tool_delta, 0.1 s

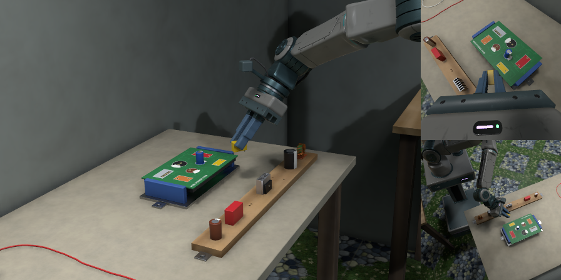R 45 396 1080, -58 77 -26, -41 0 91, 13. Camera 490, -2 34 94, 100 4 0

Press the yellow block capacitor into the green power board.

R508510507512500485487
